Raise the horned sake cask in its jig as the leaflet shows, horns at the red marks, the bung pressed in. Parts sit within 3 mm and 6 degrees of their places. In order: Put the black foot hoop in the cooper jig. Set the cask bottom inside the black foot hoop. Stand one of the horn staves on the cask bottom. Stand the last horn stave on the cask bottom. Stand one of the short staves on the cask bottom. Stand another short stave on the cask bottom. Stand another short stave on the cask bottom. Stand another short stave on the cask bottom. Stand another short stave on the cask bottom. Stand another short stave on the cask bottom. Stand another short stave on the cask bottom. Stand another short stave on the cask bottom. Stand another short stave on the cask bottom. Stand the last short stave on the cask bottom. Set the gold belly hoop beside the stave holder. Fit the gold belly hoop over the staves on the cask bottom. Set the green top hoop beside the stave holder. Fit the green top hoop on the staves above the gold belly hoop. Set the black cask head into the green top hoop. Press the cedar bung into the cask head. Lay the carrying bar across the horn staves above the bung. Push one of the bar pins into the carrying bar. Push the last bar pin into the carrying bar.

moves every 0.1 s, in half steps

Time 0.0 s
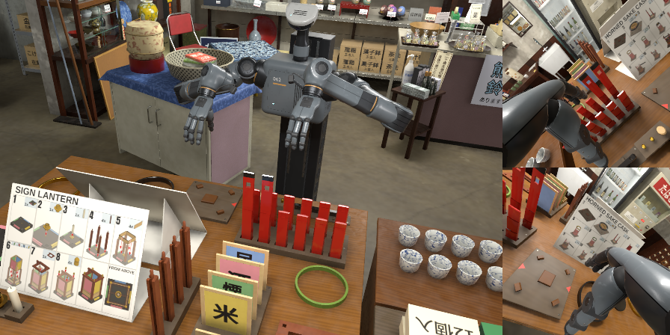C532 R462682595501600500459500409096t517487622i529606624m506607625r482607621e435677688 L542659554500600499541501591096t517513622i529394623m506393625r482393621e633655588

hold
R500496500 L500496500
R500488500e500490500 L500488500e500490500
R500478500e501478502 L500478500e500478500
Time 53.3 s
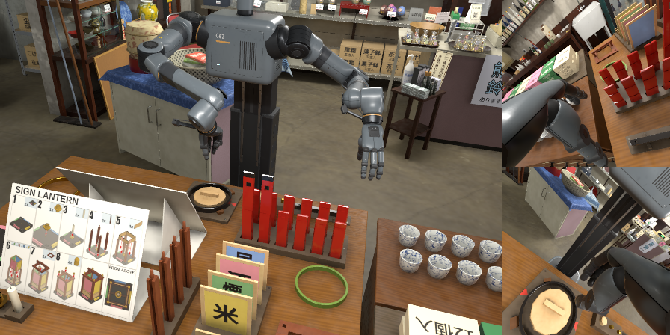C532 R469686571499600503526497597026t516525624i525569625m506568625r487540567e417615612 L598678543500600500502500600096t517513622i529394623m506393625r482393621e609645656

R500488500 L501488502e499478502
R500496500
hold
hold
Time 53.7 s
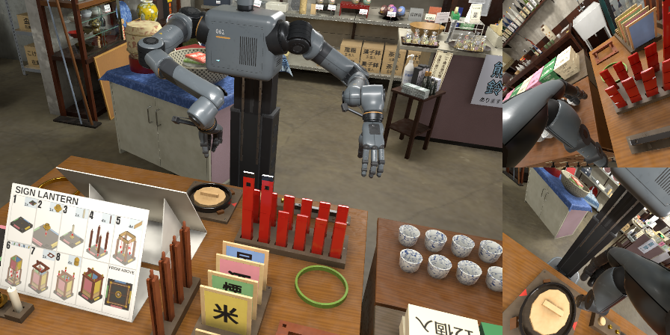C532 R469685571499600503526497597026t516525624i525569625m506568625r487540567e417613612 L598677544500600500502500600096t517513622i529394623m506393625r482393621e609642657

hold
R505494495501510502500t501502500i500498500m500498500
R510488485501522502500 L500498500
R519480470499540502500i500498500
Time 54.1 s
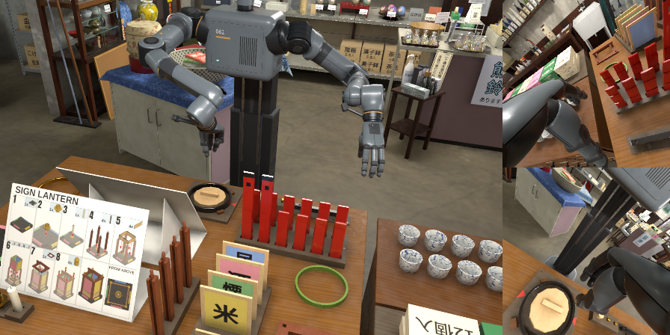C532 R471683568499600503537497593023t517527624i525567625m506566625r487540567e418612612 L598677544500600500502500600096t517513622i529394623m506393625r482393621e609642657

R524472460499556504500
R527468457498566507500
R528470459496570507500e488480501
R526472460493570506500e480472503
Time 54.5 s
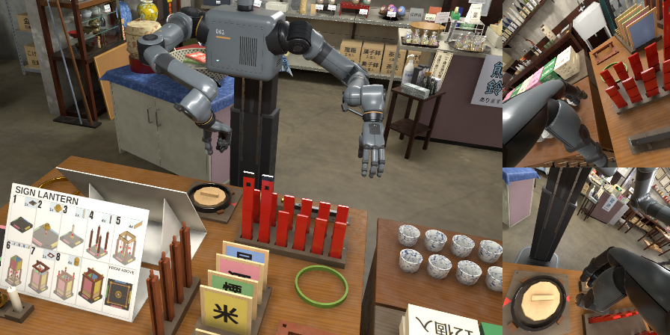C532 R477676559495600503577502564022t517527624i525566625m506566625r487540567e418610611 L598677543500600500502500600096t517513622i529394623m506393625r482393621e609642657

R526472460493570506500
R526472460493570506500
R526472460491570505500
R526472460489570505500e475462509
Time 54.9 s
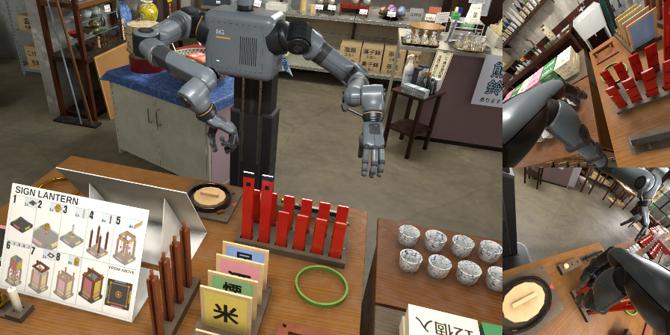C532 R482670550491600502598508516022t517527624i525566625m506566625r487540567e414605612 L598677543500600500502500600096t517513622i529394623m506393625r482393621e609642657

R527474461488570503500e483456507
R527474461488570501500e491448505
R527476461487572499500
R528476459487570499500
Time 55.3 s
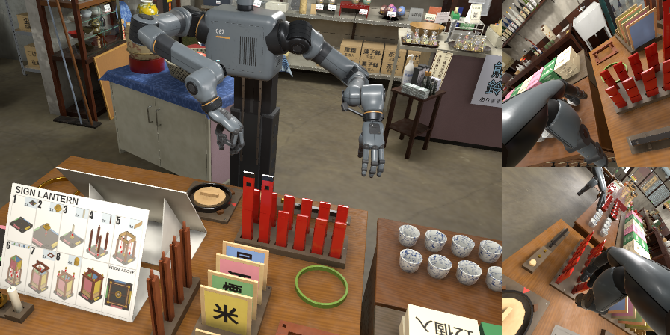C532 R488665541490600499593509463022t517527624i525566625m506566625r487540567e412594613 L598677544500600500502500600096t517513622i529394623m506393625r482393621e609642657

R528478459487570497500
R528478459486570496500e536438496
R528480459488570495500
R527480457488570493500
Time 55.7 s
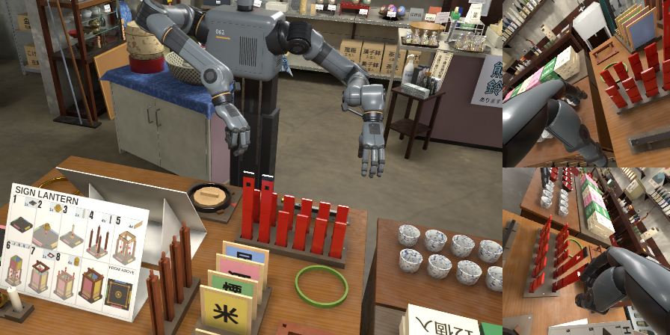C532 R494660531492600497562502421022t517527624i525566625m506566625r487540567e420582612 L598677544500600500502500600096t517513622i529394623m506393625r482393621e609643657

R527484457490570493500
R526488458491570490500
R526490458491570490500e560514483
R526496458493570491500e572520484
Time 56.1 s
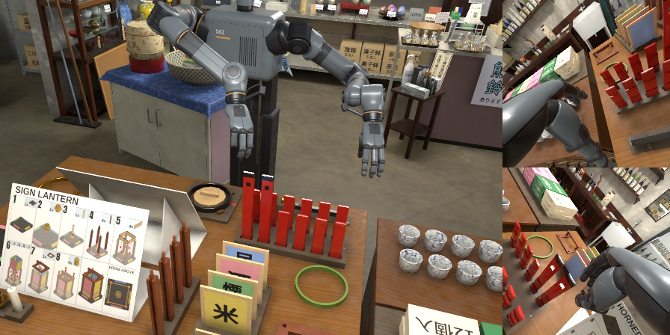C532 R500657522497600494514495401022t517527624i525566625m506566625r487540567e431583609 L598677543500600500502500600096t517513622i529394623m506393625r482393621e609642657

R524504460494570493500e580528488
R521520469496560495500e580536490
R517532479497546497500e571540495
R507534490498526501500e546530500
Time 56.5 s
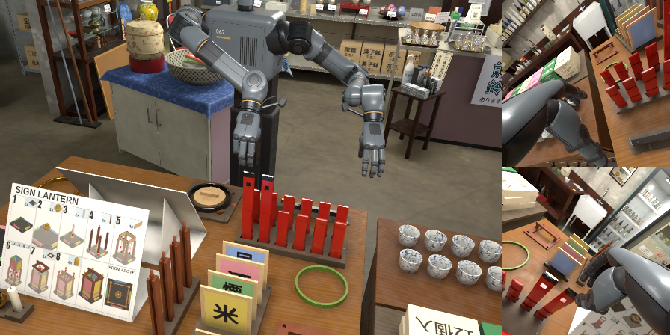C532 R504662516499600494474494404022t517527624i525566625m506566625r487540567e447591607 L598677543500600500502500600096t517513622i529394623m506393625r482393621e609642657

R499530498
R496516501
hold
R500500500
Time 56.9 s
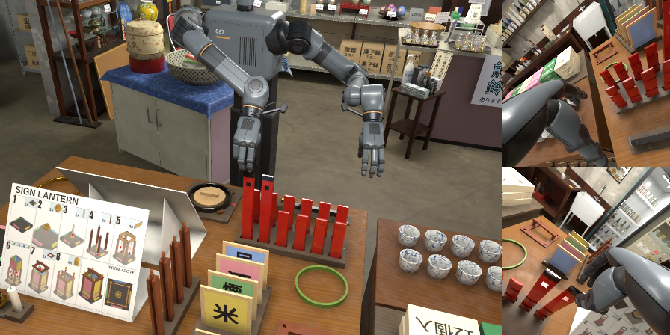C532 R504665516498600494473493404022t517527624i525566625m506566625r487540567e450593607 L598677544500600500502500600096t517513622i529394623m506393625r482393621e609642657

hold
hold
R500502500
R500508500
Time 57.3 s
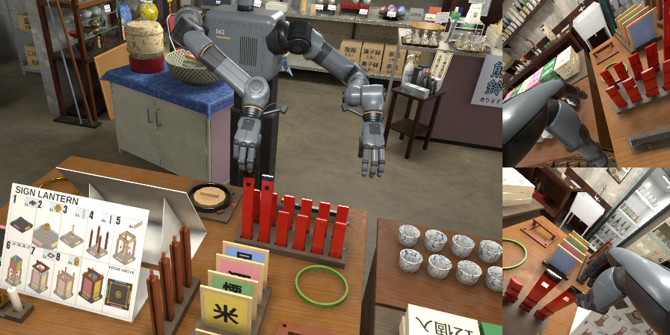C532 R504665516498600493473493404022t517527624i525566625m506566625r487540567e450594607 L598677543500600500502500600096t517513622i529394623m506393625r482393621e609642657

R500516500
R502522499e496524501
R502524499500498500500e499530498
R502524499e500528500
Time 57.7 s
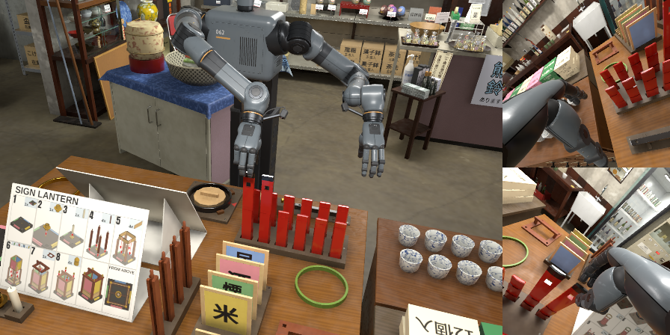C532 R504670516498600494474493404022t517527624i525566625m506566625r487540567e450598607 L598677543500600500502500600096t517513622i529394623m506393625r482393621e609643657

R501518498e501524502
R500512500e498520501
R500506500
hold
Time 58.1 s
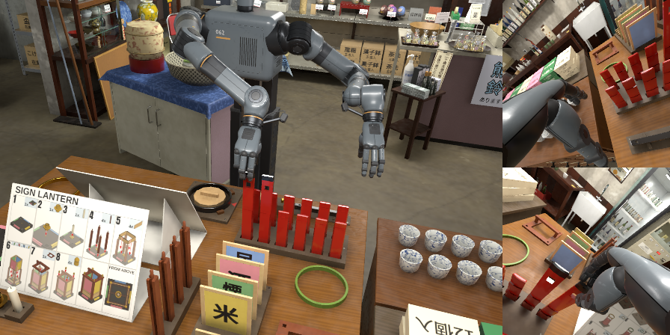C532 R504672515498600493474493404022t517527624i525566625m506566625r487540567e450602607 L598677544500600500502500600096t517513622i529394623m506393625r482393621e609643656

hold
Rt500503500i500496500m500496500
Rt500506500i499494500m500494500
Rm500494500
Rt500506500i499494500m500494500
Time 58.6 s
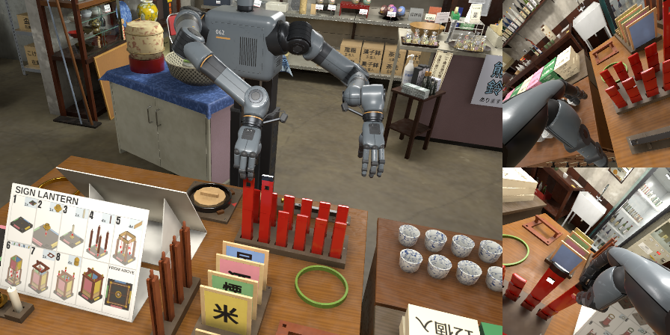C532 R504672515498600493474493404012t517532624i525561625m506561625r487540567e450602607 L598677544500600500502500600096t517513622i529394623m506393625r482393621e609643656

Rt500505500i499494500m500494500
Rt500505500i499494500m500494500
Ri499493499m500494499
Rt500509497i500496498m500496497
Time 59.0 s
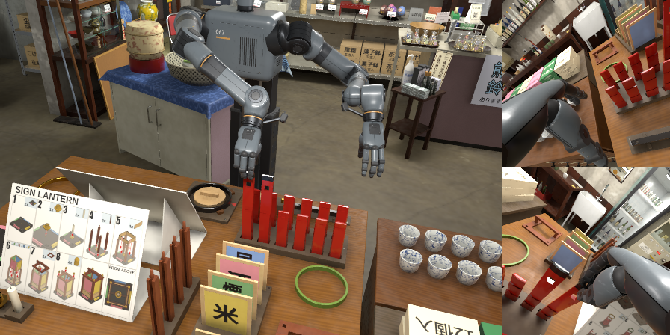C532 R504672515498600493474493404004t517535625i524556625m506555626r487540567e450602607 L598677544500600500502500600096t517513622i529394623m506393625r482393621e609643656

Rt502523490i499490495m500491494r500500498
Rt505535482i499485492m500485491r500500497
Rt505536481i499482491m500483490
Ri498481491r500500497
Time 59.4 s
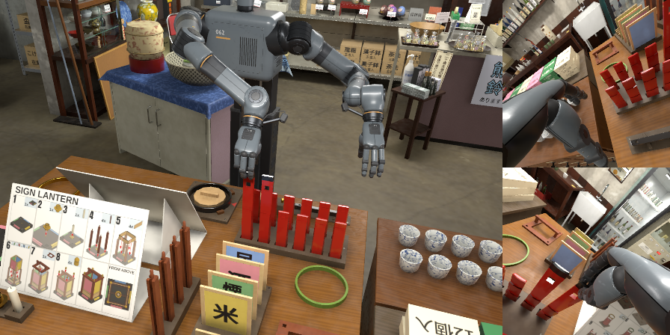C532 R504672515498600494474493404001t517538623i524556624m506555624r487540564e450602607 L598677543500600500502500600096t517513622i529394623m506393625r482393621e609643656

Rt505534482r500500497
hold
Rr500500497
hold
hold
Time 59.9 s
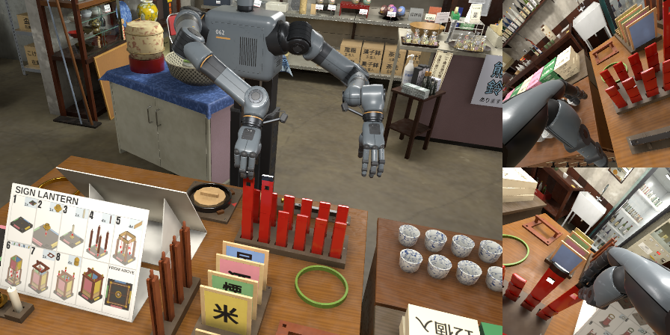C532 R504672515498600493474493404001t517538623i524556624m506555624r487540560e450602607 L598677543500600500502500600096t517513622i529394623m506393625r482393621e609643656

R501492502r500501498
R501484502
R498470501
R493460504500498500500t506534482r500501498
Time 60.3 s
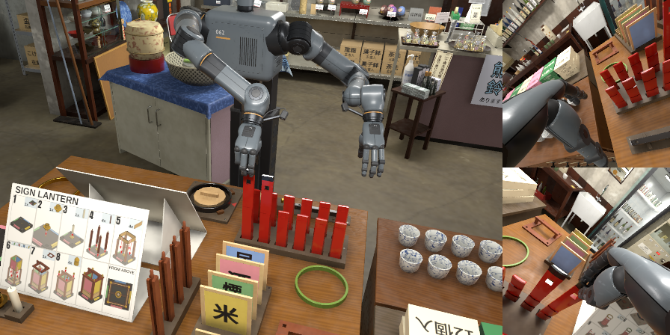C532 R504669515498600493474493404001t517538623i524556624m506555624r487541558e449600606 L598677543500600500502500600096t517513622i529394623m506393625r482393621e609643656

R480450518502484499500
R464448535504466499500e407444503
R443450557504450501500e372436519
R426456577506438500500e356442536
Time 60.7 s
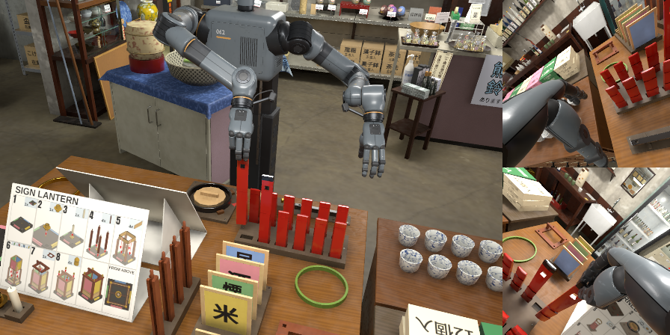C532 R498659522498600494496494400001t517538623i524556624m506555624r487542556e431589608 L598677543500600500502500600096t517513622i529394623m506393625r482393621e609642657

R419466589508434500500e355454555
R416476594508434498500e367462568
R417486596508434498500e381468579
R419492595506434498500e399472584
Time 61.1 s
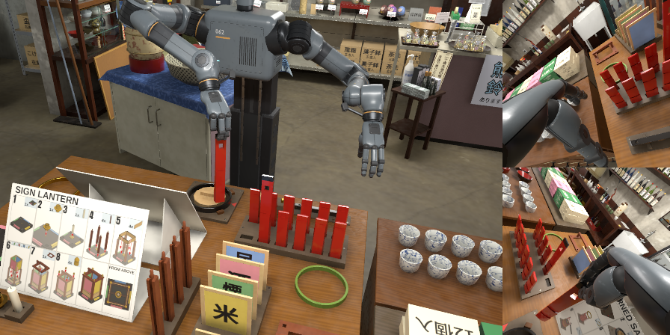C532 R480653542501600498543498410001t517538623i524556624m506555624r487542556e402581622 L598677543500600500502500600096t517513622i529394623m506393625r482393621e609642656

R421498595503434497500e414478586
R423502590501436496500
R423510590499436496500e427526582
R424518592497434497500e431552581
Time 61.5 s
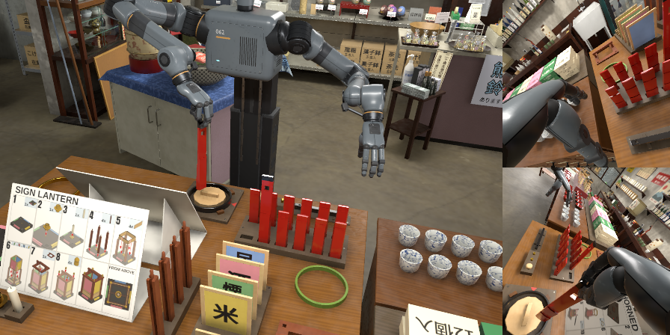C532 R463653562504600497580495440001t517538623i524556624m506555624r487542556e384580640 L598677544500600500502500600096t517513622i529394623m506393625r482393621e609642656

R433528581499440496500e450552566
R447536564499448496500e471540543
R469534538499468498500e485530521
R489526513502488499500e495520504
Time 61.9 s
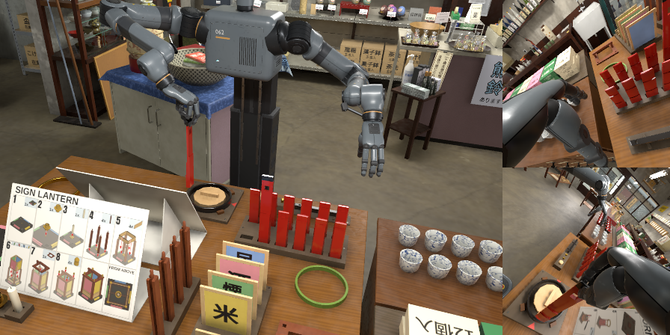C532 R452659575507600496596492472001t517538623i524556624m506555624r487542556e376589652 L598677544500600500502500600096t517513622i529394623m506393625r482393621e609642656

R499516502e501508496
hold
R500500500
hold
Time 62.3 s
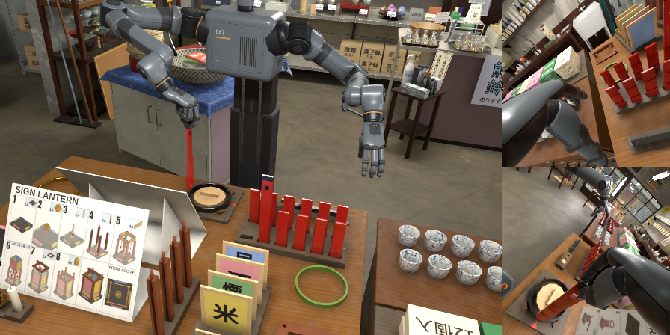C532 R452662576507600497596493473001t517538623i524556624m506555624r487542556e376590651 L598677543500600500502500600096t517513622i529394623m506393625r482393621e609643657

hold
R500502500500498500500
hold
R503504497500498500500
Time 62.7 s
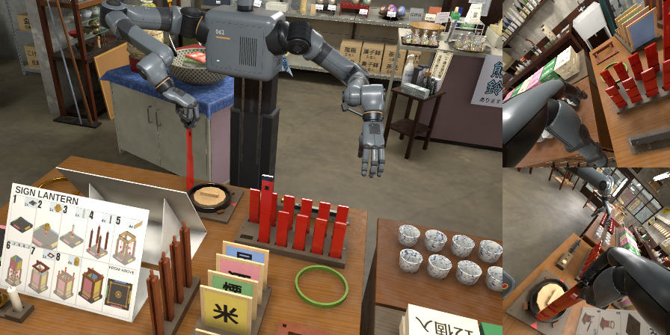C532 R452662576507600498596493473001t517538623i524556624m506555624r487542556e376590651 L598677544500600500502500600096t517513622i529394623m506393625r482393621e609643657

R503506497500496500500
R505508496499496498500
R505508495501496498500
R503508495499496498500
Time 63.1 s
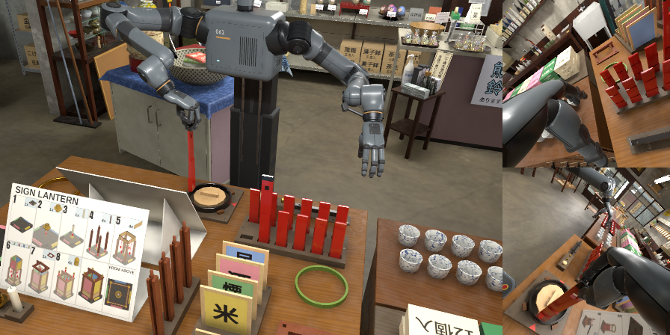C532 R453664575508600498597492476001t517538623i524556624m506555624r487542556e377592649 L598677544500600500502500600096t517513622i529394623m506393625r482393621e609643656

R501508498
R502508499500498500500
R502510499
R500510500
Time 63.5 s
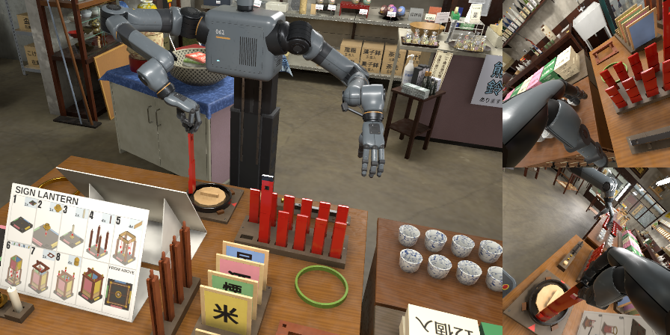C532 R453666574508600498597491478001t517538623i524556624m506555624r487542556e377594648 L598677544500600500502500600096t517513622i529394623m506393625r482393621e609643656

R500510500
R500510500
R500510500
R498510501
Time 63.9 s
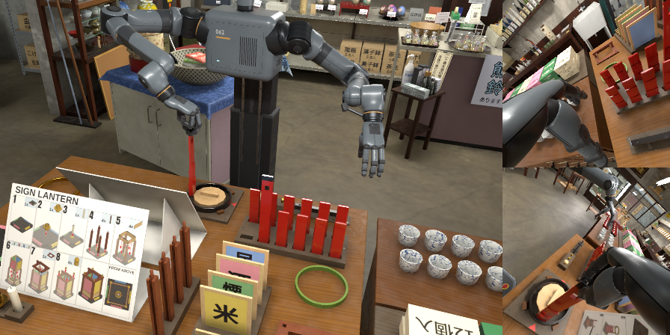C532 R453668574508600498597492478001t517538623i524556624m506555624r487542556e377595647 L598677544500600500502500600096t517513622i529394623m506393625r482393621e609643656

R501512502
R501512502
R500510500
R500510500
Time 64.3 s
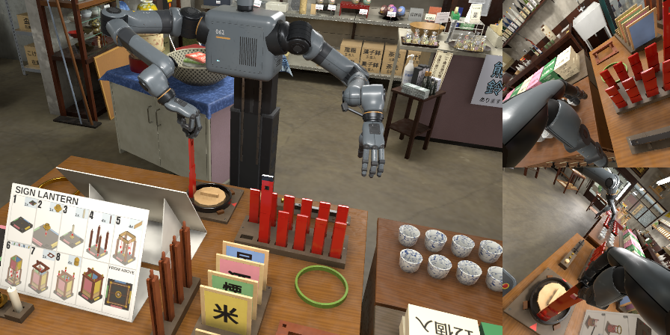C532 R453670574508600498597492478001t517538623i524556624m506555624r487542556e378596647 L598677544500600500502500600096t517513622i529394623m506393625r482393621e609643656

R500510500
R500506500
R501500502
Rt507533482i498480491r500501500
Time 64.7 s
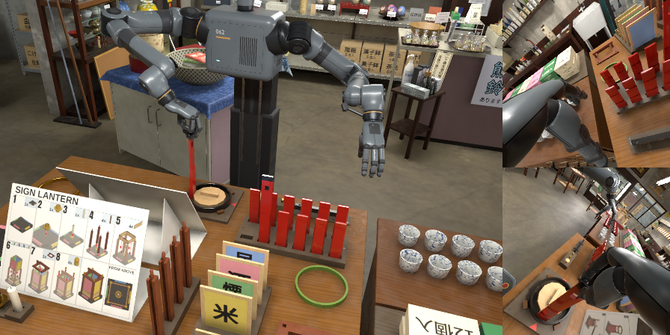C532 R453671574508600498597492478001t517538623i524556624m506555624r487542556e378596647 L598677544500600500502500600096t517513622i529394623m506393625r482393621e609643657

hold
hold
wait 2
Rt504523490i499487494m500489494
R498500499t501506498i500497499m500497499
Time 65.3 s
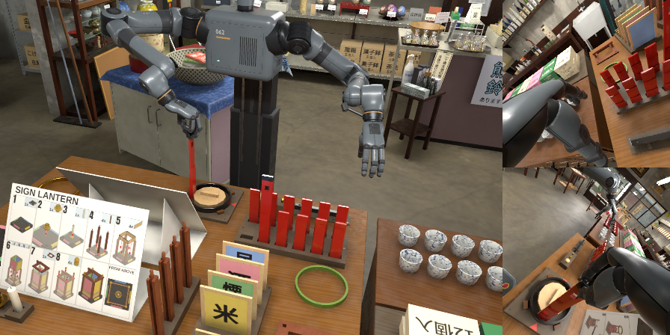C532 R453671574508600498597492478001t518538623i524556625m506555624r486543556e378596647 L598677544500600500502500600096t517513622i529394623m506393625r482393621e609643656

Rt500499500i500501500m500501500
R500500500t500499500i500501500m500502500
Rt500499500i500502500m500502500
Rt500498500i500502500m500502500
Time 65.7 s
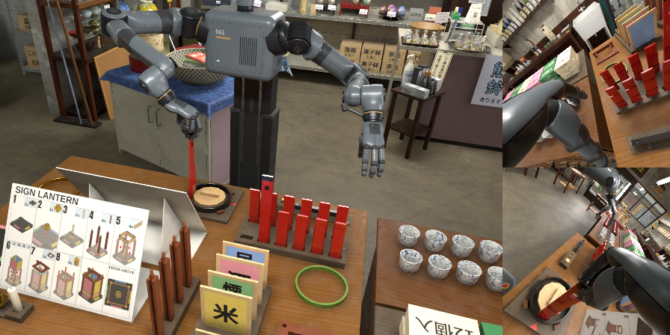C532 R453671574508600498597492478006t517535623i525558625m506557625r486543556e377596647 L598677544500600500502500600096t517513622i529394623m506393625r482393621e609643656

Rt500495500i501505500m500506500r500499502
Rt500495500m500505500r500498506
Rr500497507
Rr500498506
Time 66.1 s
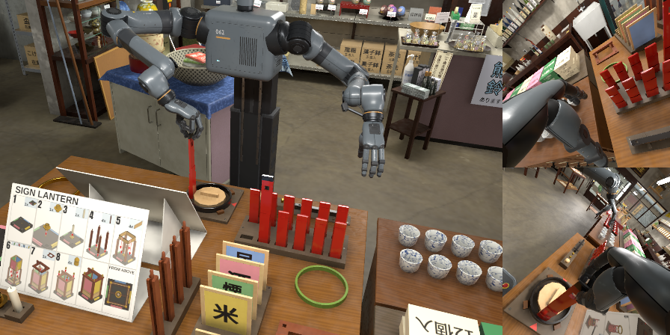C532 R453671574508600498597492478016t517531623i525563625m506563625r487541561e378596647 L598677544500600500502500600096t517513622i529394623m506393625r482393621e609643656

Rr500500505
hold
hold
Rr500500501
hold
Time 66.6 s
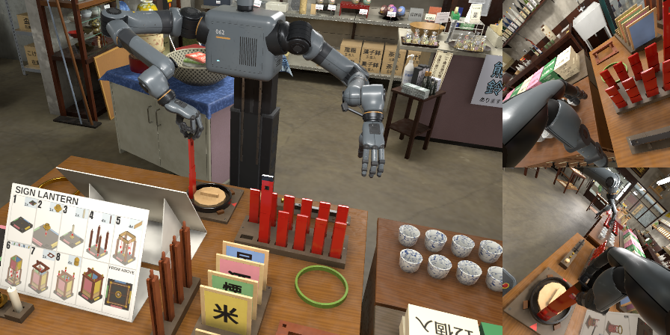C532 R453671574508600498597492478016t517530623i525563625m506563625r487540566e377596647 L598677544500600500502500600096t517513622i529394623m506393625r482393621e609643656

Lr501511501
Lr504542495
Lr505563468
Lr504553450
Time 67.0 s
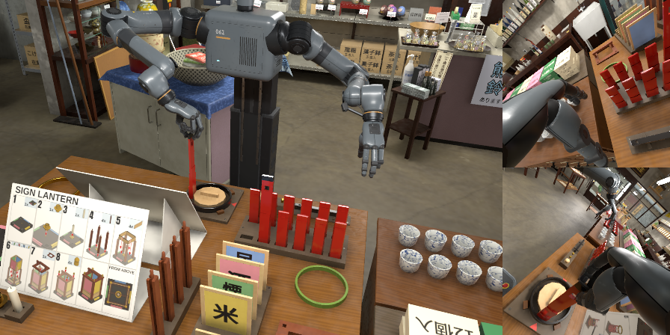C532 R453671574508600498597492478016t517530623i525563625m506563625r487540567e377596647 L598677544500600500502500600096t517513622i529394623m506393625r487448605e609643656

Lr501526456
hold
Lr500501493
Lm500501500r500499495
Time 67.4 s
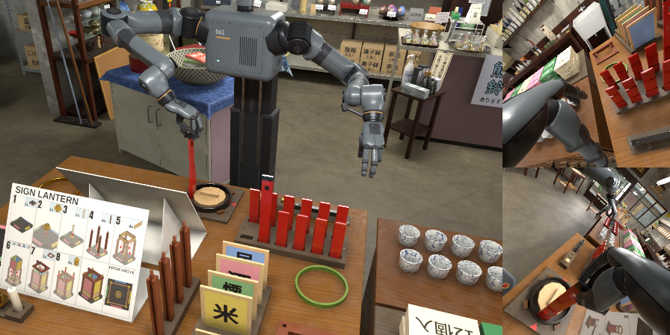C532 R453671574508600498597492478016t517530623i525563625m506563625r487540567e378596647 L598677544500600500502500600096t517513622i529394623m506393625r487461571e609643656

R500494500 L491498496t500494502i499506501m500506500r500499496
R498484501 L477492492t500489502i499511501m500512500
R494464502 L451484480t500488502i499511501m500512500
R488446501 L423478470500502500500t500488500i499512500m500512500
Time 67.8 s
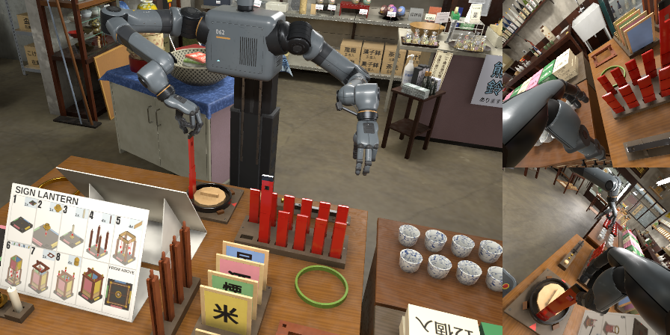C532 R453666574508600498597492478016t517530623i525563625m506563625r487540567e377595648 L591675541500600500502500600080t517502624i528405625m506405625r487460567e609643653

R471446500504514499500 L402472461498506501500t500490500i499512500m500512500
R448462500510534499500 L393470457498508501500t500491499i499511500m500512500
R426484502514552498500e485468556 L388466456498508501500t500489500i499511500m500512500
R408508505518564499500e485470564 L388466456498510501500t500489500i499511500m500512500
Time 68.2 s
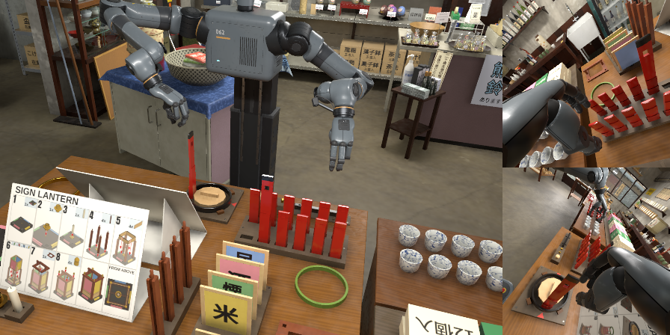C532 R440659575509600503586494450016t517530623i525563625m506563625r487540567e374589657 L567668531499600499508501600053t517489624i527420625m506420625r487460567e609643638

R402524506516566500500e488484560 L390468456497512503500t500489500i499512500m500512500
R400532507513562503500e489488559 L390468456497512503500t500490500i499512500m500512500
R405536510510564506500 L390468454497512503500t500491500i499506500m500505500
R412536512509568510500 L390470454497510503500t500491500i500505500m500505500
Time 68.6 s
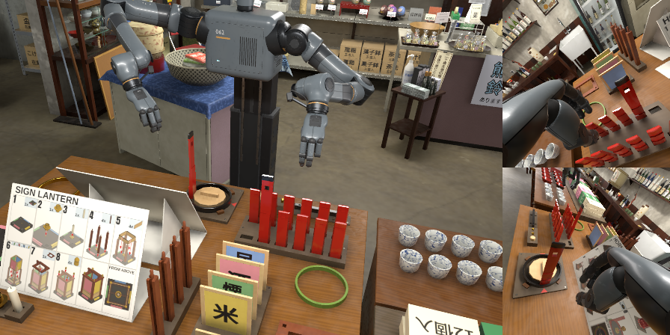C532 R419666577510599508552502415016t517530623i525563625m506563625r487540567e372586670 L543661521498600497517503599029t517478624i525432625m506431625r487460567e604642617

R417536515506568513500 L390476456496510501500t500492498i500506498m500505498r500500499
R418536519502568514500 L391486458494514500500t500499500i500502500m500502500
R415540524500570515500 L407502464494514500500t500498500i500502500m500501500
R408544528496570516500 L430520474496510501500t501487497i500506499m500505499r500500498
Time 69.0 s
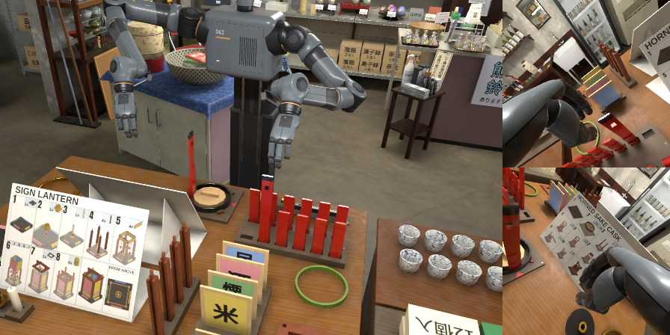C532 R400675581505600507503507400016t517530623i525563625m506563625r487540567e371587680 L522659513499600494525506597022t517473623i525435625m506434624r487460566e592642600

R406546535494568514500 L459530487t500499500i500499500m500499500r500500501
R404546541493570510500 L484528496499502502500r500500501
R406544549491568507500 L498518501m500497501
R410542556493564504500
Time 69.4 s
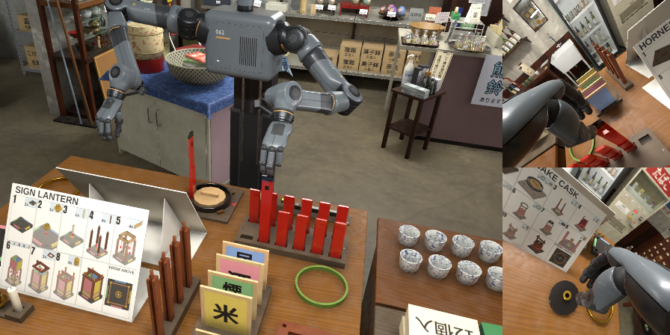C532 R379685591500600501453501412016t517530623i525563625m506563625r487540567e371591688 L518664512498600494527507596021t517472623i525434624m506434624r487460567e589644598

R427534551497552503500
R452524538498536501500
R475512522500520500500
hold
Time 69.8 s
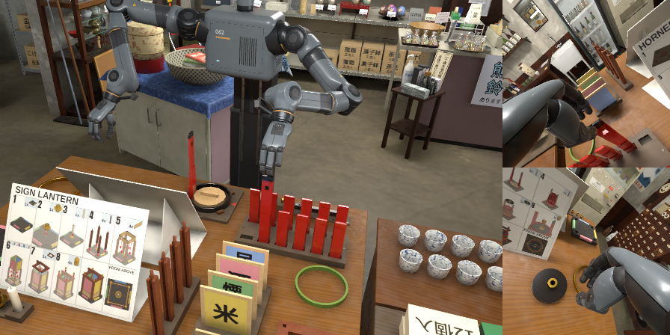C532 R370689598500600500434500425016t517530623i525563625m506563625r487540567e371592692 L518664512498600493527507596022t517472623i525434625m506434624r487460567e589644599

hold
R502500499 L502500499
hold
L500502500
L500506500
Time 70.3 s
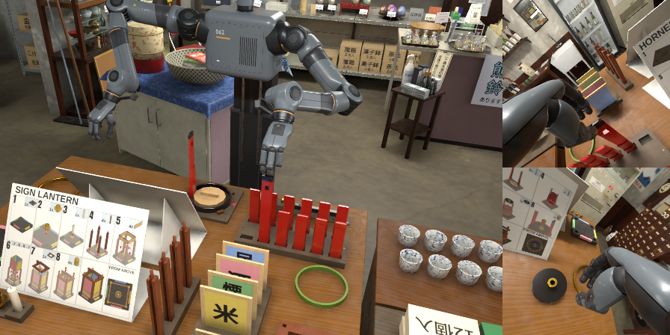C532 R370689598500600500434500425016t517530623i525563625m506563625r487540567e371592692 L518664511498600493527507596022t517472623i525434625m506434624r487460567e589644599

L500514500
L500520500500502500500
L501524502
L499524502
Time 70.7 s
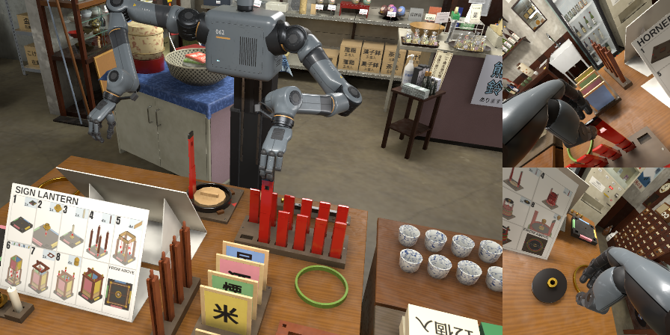C532 R370689598500600500434500425016t517530623i525563625m506563625r487540567e371592692 L518668512498600494528507596022t517472623i525434625m506434624r487460567e589645600

L498520501
L500514500
L500508500500502500500
hold
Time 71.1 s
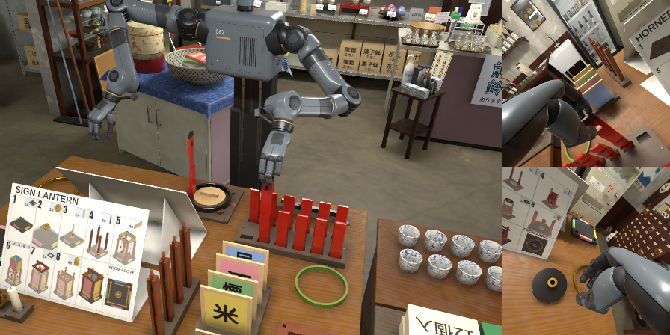C532 R370689598500600500434500425016t517530623i525563625m506563625r487540567e371592692 L518672512498600494528507596022t517472623i525434625m506434624r487460567e589646601

hold
hold
Lt500495500i500504500m500505500
hold
Li500505500m500505500
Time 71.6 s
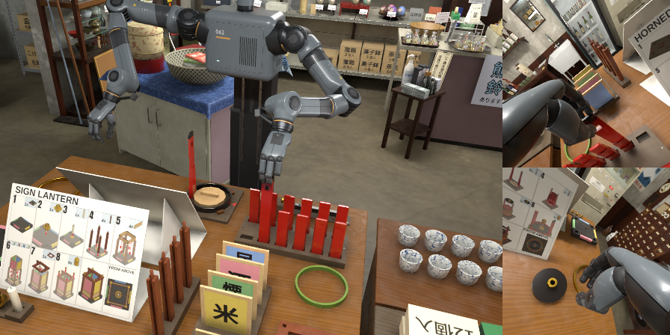C532 R370689598500600500434500425016t517530623i525563625m506563625r487540567e371592692 L518672512498600494528507596014t517468623i525437625m506438625r487460567e589646601

Lt500496500i500505500m500505500
Lt500497500i500505500m500505500
Lt500497500i500505500m500505500
Lt500496500i500505500m500505500
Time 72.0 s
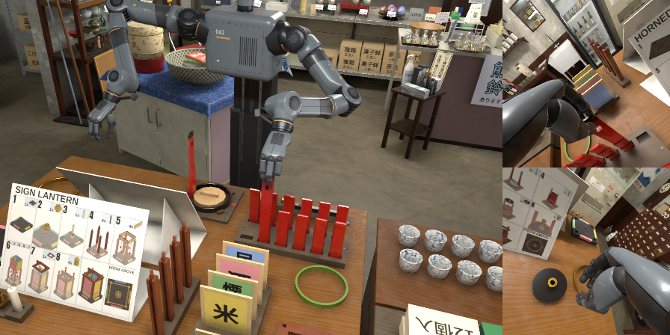C532 R370689598500600500434500425016t517530623i525563625m506563625r487540567e371592692 L518672512498600494528507596006t517466624i524443625m506443625r487460567e589646601

Lt500501500i500505500m500505500
Lt500499499i500501499m500501499
Lt502484494i499507497m500506496r500500498
Lt504469487i499512494m500511493r500500497
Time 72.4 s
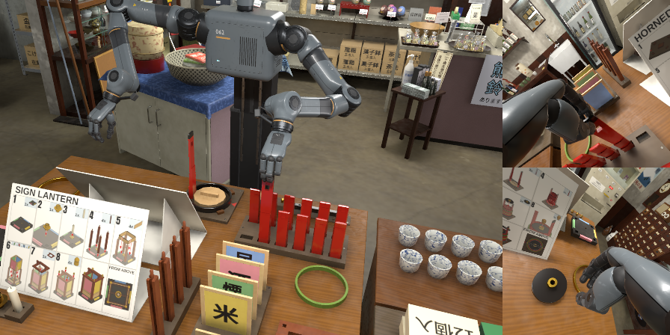C532 R370689598500600500434500425016t517530623i525563625m506563625r487540567e371592692 L518672512498600494528507596003t517465623i524445624m506446624r487460566e589646601

Lt505464482i499517492m500516491
Lr500500497
Lt505467483i499518492m500516491r500500497
hold
